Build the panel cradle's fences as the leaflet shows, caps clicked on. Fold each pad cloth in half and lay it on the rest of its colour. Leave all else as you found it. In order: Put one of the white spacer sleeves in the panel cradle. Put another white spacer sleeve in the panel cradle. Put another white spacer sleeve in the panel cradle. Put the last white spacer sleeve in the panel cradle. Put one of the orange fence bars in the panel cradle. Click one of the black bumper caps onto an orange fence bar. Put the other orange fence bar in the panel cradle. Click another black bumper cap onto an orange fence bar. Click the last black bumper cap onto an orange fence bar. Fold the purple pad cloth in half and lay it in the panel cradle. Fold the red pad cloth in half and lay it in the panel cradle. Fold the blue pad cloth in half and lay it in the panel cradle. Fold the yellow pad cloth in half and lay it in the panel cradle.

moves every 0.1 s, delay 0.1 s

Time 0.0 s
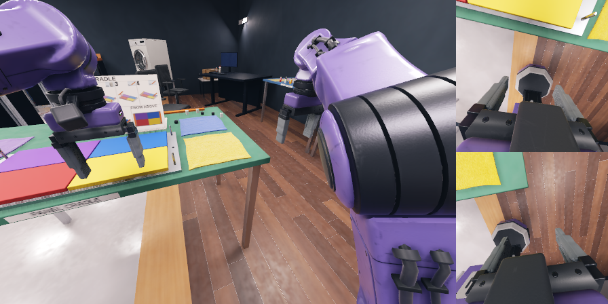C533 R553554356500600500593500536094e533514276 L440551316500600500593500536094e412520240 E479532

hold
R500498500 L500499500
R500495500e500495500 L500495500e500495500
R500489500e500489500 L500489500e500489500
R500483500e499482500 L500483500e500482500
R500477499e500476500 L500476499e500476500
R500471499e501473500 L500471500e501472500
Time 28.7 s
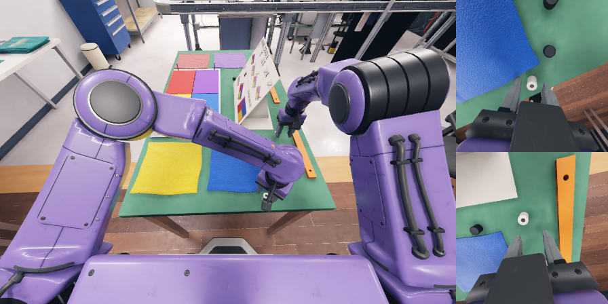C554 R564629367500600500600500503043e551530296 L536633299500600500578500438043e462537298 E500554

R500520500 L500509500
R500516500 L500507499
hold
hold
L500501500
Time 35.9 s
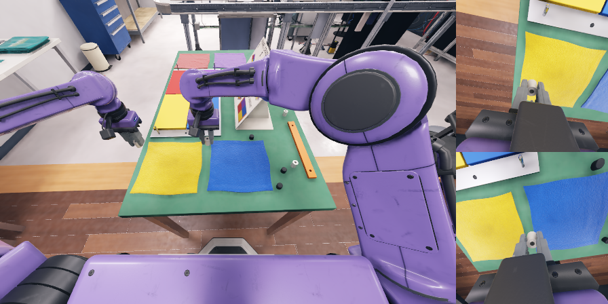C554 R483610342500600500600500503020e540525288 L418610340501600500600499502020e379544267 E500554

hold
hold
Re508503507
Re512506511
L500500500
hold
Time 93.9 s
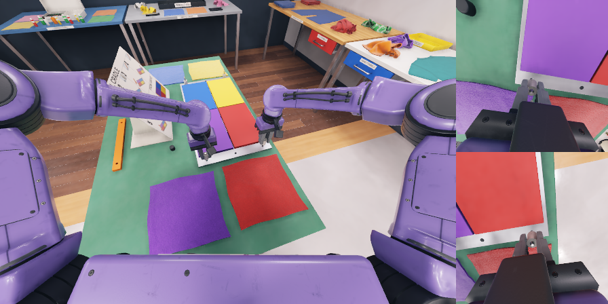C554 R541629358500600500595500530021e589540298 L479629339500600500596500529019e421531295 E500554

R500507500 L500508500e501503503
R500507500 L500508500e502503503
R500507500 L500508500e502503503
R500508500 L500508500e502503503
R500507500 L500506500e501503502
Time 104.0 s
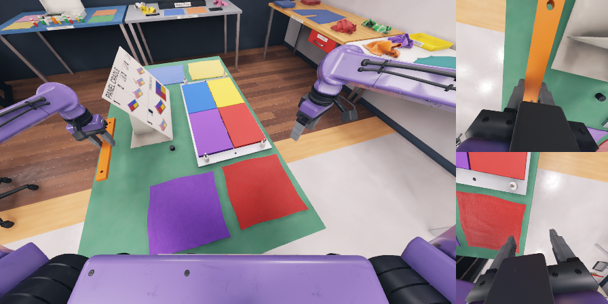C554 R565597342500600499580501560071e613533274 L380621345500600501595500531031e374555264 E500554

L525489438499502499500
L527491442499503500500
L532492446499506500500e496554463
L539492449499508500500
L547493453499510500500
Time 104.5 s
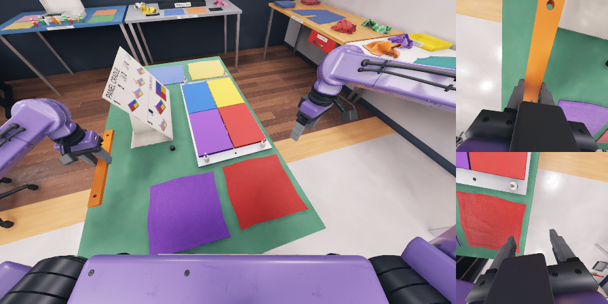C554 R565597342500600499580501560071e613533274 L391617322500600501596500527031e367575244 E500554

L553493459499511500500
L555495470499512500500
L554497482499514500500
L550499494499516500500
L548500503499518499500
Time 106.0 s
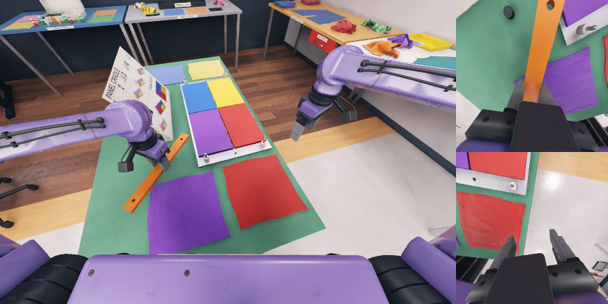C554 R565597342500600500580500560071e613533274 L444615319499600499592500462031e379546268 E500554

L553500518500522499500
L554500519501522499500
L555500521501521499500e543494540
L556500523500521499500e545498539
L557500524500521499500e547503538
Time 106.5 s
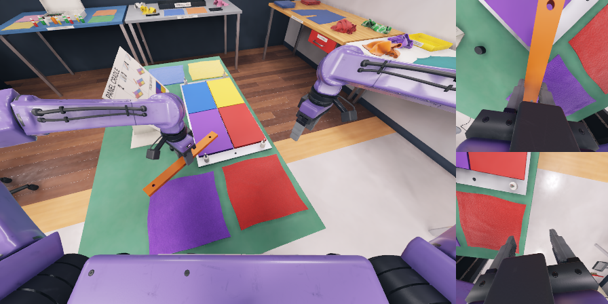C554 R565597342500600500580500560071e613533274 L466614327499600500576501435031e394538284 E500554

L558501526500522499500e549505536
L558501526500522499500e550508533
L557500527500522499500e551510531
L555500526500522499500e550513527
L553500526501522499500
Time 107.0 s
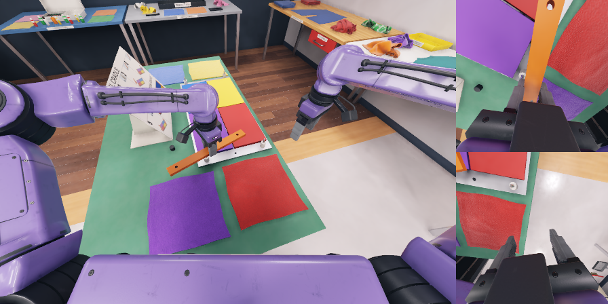C554 R565597342500600500580500560071e613533273 L487614336499600499555500417031e413540298 E500554

L550501525501521499500
L547502523500520499500
L540508519500515499500
L533515515500510499500
L524520512e524519509
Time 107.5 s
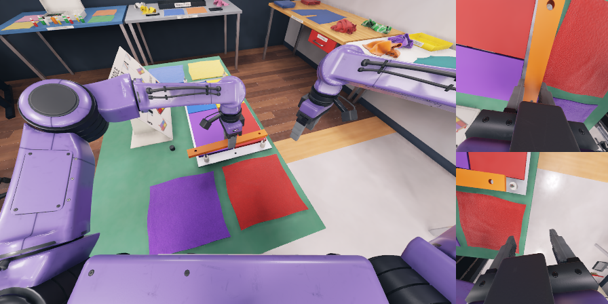C554 R565597342500600499580500560071e613533273 L504615345499600499532500405031e431545305 E500554

L517521508e517519508
L510516505e510513505
hold
hold
hold
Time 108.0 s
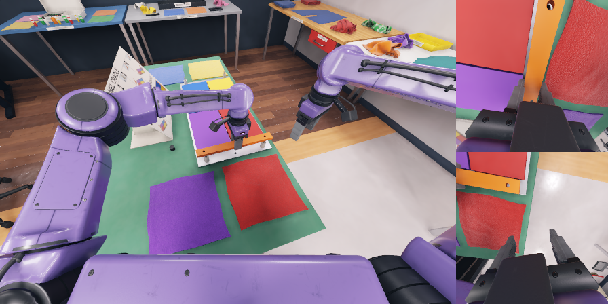C554 R565597342500600499580500560071e613533273 L510622348500600500530500405031e438551308 E500554

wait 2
L501500500
L502500501
L503500502
L502501502
L502502501
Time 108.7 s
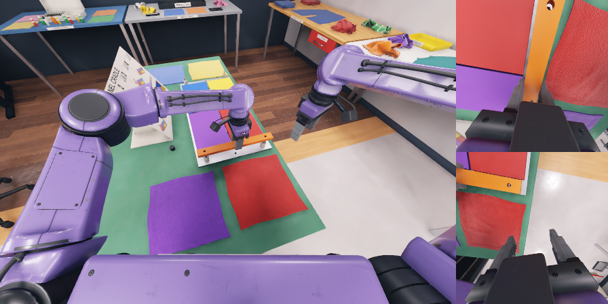C554 R565597342500600499580500560071e613533274 L510622348500600500530500404031e438551308 E500554

hold
L500503500
L500503500
L500504500
L500503500
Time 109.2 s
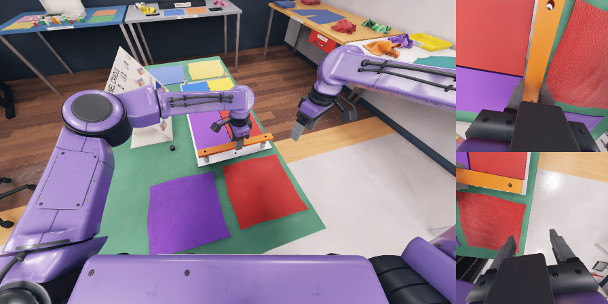C554 R565597342500600499580500560071e613533274 L511623349500600500530500405031e439552308 E500554

L500503500
L499503500
L500504500
L500504500
L500503500
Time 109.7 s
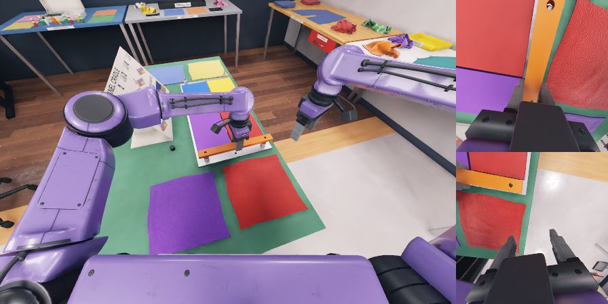C554 R565597342500600499580500560071e613533274 L511625349500600500530500404031e439552308 E500554

L500503499
L500503499
L500503500
L500503500
L500503500
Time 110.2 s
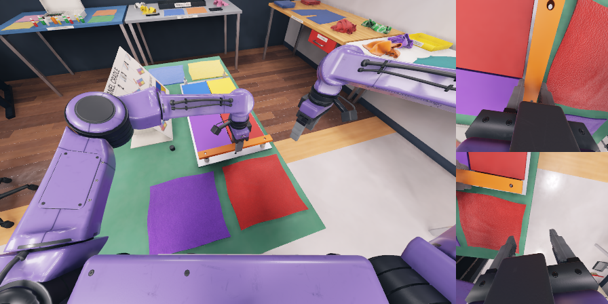C554 R565597342500600499580500560071e613533274 L511626349500600500530500405031e439553308 E500554

L500503500
L500503500
L500504500
L500504500
L500504500
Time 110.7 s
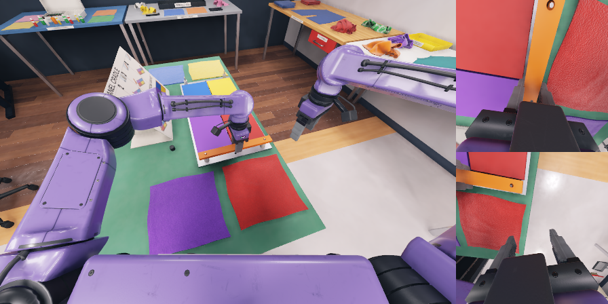C554 R565597342500600499580500560071e613533274 L511627349500600500530500405031e439553309 E500554

L500503500
L500503500
L500503500
L500503500
L500503499
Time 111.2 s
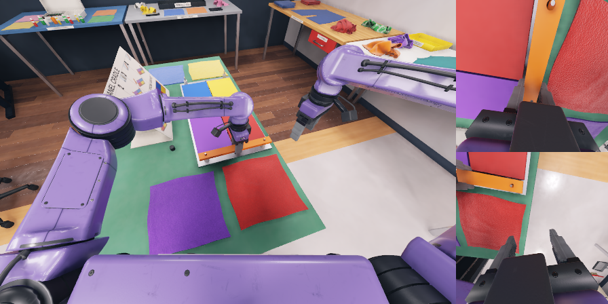C554 R565597342500600499580500560071e613533274 L511629349500600500530500404031e439554309 E500554

L500503499
L500503499
L500503500
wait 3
L500500500500500500500
hold
hold
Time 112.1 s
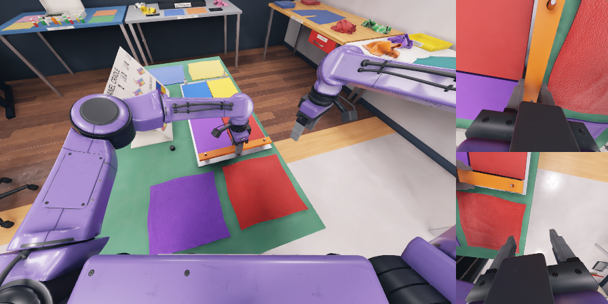C554 R565597342500600500580500560071e613533274 L511629349500600500530500405031e440554309 E500554

hold
hold
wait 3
L500500500500500500519
hold
hold
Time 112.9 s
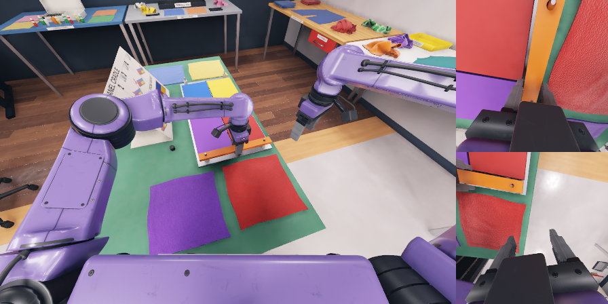C554 R565597342500600499580500560071e613533274 L511629349500600500530500405049e440554309 E500554

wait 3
L500492500
L500483499
L500470499
L500463499
L498468500500494500500
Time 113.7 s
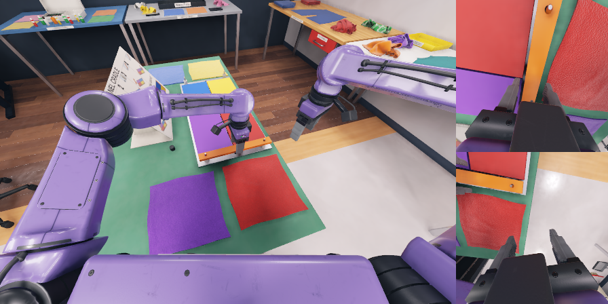C554 R565597342500600499580501560071e613533273 L511624349500600500530500405050e439552308 E500554

L495479500499486500500e496488496
L489490500499480500500e492490496
L484496499499476500500e488491496
L478498499500475500500e483489495
L473498498500474500500e479488494
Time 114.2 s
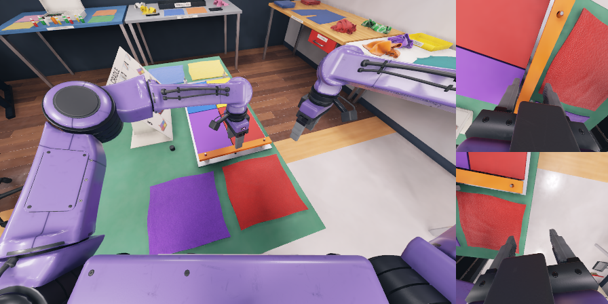C554 R565597342500600499580501560071e613533273 L508617348500600500548500412050e437546306 E500554

L468499498500474500500e475488492
L465499498500474500500e473488491
L461500499500474500500
L460499499500474500500
L459500499499474500500
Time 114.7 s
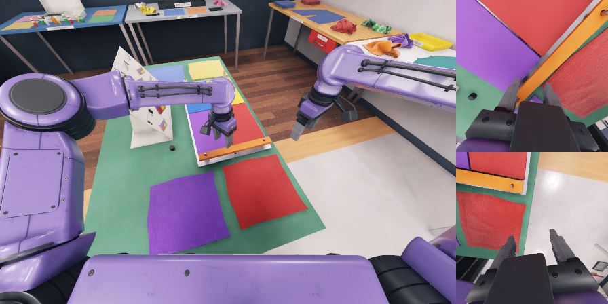C554 R565597342500600499580501560071e613533273 L495617348500600500575500434050e428542303 E500554

L459499499499474500500
L460499499499474501500e474492487
L461499500500474501500
L464500500500474501500
L466500501500474500500
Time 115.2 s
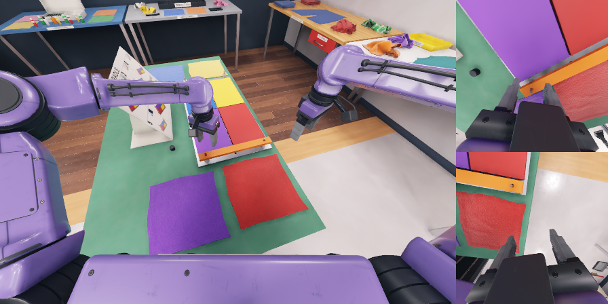C554 R565597342500600499580501560071e613533274 L480617348500600500593500464050e418537298 E500554

L468501501500475500500
L468501500500475500497
L469502500499474500500e484495489
L469502500499474500500e484496489
L469503500499474500500e485497490
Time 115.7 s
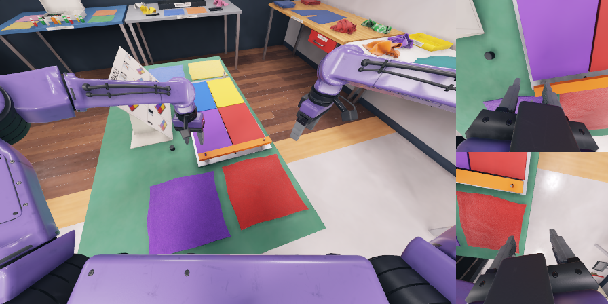C554 R565597342500600499580501560071e613533274 L467617348500600500600500497047e411534293 E500554

L469504501500474501500e486497489
L469505502500474501500
L469507502500474501497
L468507504500474500497
L468509505500475500500
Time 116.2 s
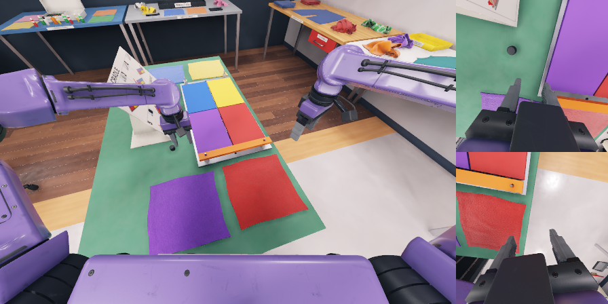C554 R565597342500600499580501560071e613533274 L457619349500600500596500528045e405533290 E500554

L468509508500474500500
L468511510500475500500e492504497
L470513512500479500500e493507500
L473515514500485500500e494510503
L477517515500491501500e497511506
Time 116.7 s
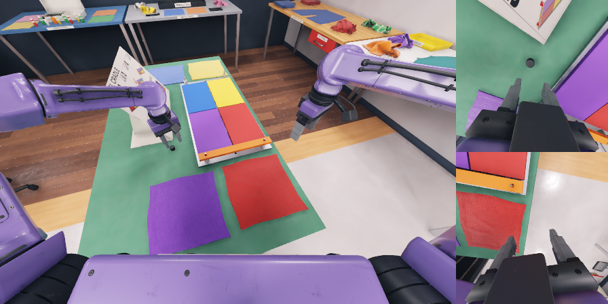C554 R565597342500600499580500560071e613533274 L443623352501600499580500560044e402534288 E500554

L482518514
L488514510
hold
hold
hold
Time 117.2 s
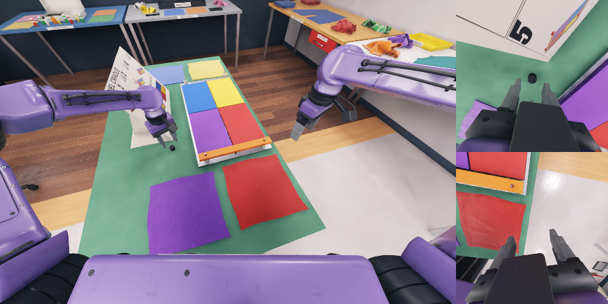C554 R565597342500600499580500560071e613533273 L438628356500600499576501564044e401538290 E500554

hold
L500509501501500499500
L500519502
L500528501
L500530501
L501523500
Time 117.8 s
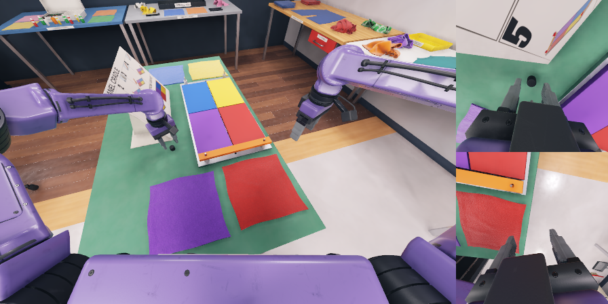C554 R565597342500600499580500560071e613533274 L438633357500600500576500564044e402540291 E500554

hold
hold
hold
hold
L500501500
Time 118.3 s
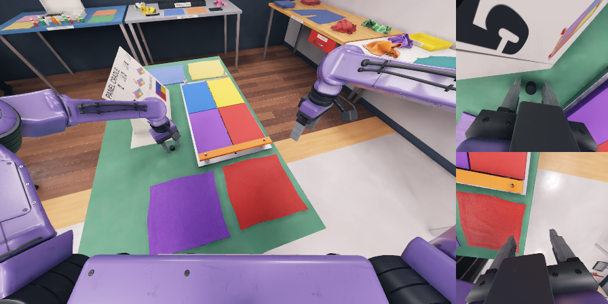C554 R565597342500600499580500560071e613533274 L438638357501600500576499564044e402542293 E500554

hold
hold
L500500500500500500460
L500500500500500500460
L500500500500500500461
hold
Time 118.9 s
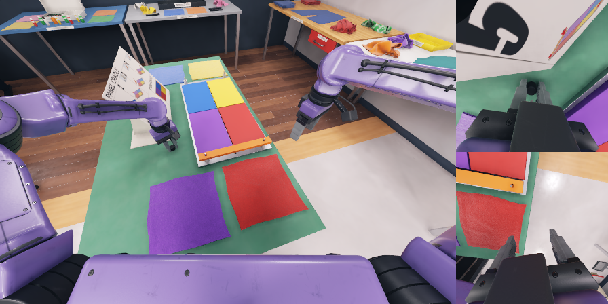C554 R565597342500600499580500560071e613533274 L438639357501600500576499564021e402542293 E500554

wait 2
L500492499e497498497
L502483497e496494494
L504471495e495488490
L506462492500502500500e496483487
L509455488500509500500e495481483
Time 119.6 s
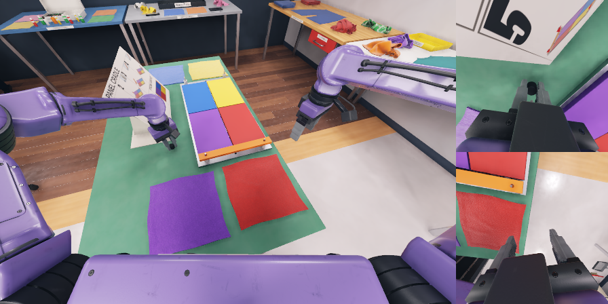C554 R565597342500600499580500560071e613533273 L439634356501600500576499564021e401541292 E500554

L512450484500516500500e494480481
L516449480500522501500e493481479
L518449476500525501500
L522452472499526501500
L524455468499526500500
